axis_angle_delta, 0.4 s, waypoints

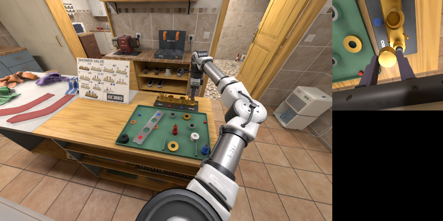R 875 8 982, 1 0 -100, 100 6 1, 34. Base. Camera 251 21 1381, 72 19 -67, 25 -97 0

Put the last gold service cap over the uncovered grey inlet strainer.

position: 2.7 -0.9 -2.5; rotation: -0.05 -0.02 1.00 17.9; gripper: 0.0
base: 0.0 0.0 0.0
